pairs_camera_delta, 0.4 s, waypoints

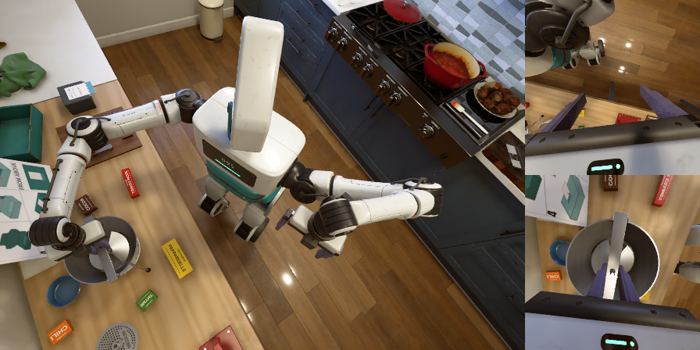R -527 237 792, -16 41 90, 83 -44 35, 25. L 107 189 711, -16 41 90, 82 56 -11, 128. Base. Camera 1089, 16 -41 -90

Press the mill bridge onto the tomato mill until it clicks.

R: position x=-3 y=+7 z=+17 rotation rx=+0.3 ry=+0.4 rz=-0.1 grip=-24 | L: position x=-1 y=+1 z=+0 rotation rx=+0.1 ry=+0.1 rz=+0.0 | base forward=+0 left=+0 turn_left=+0.0
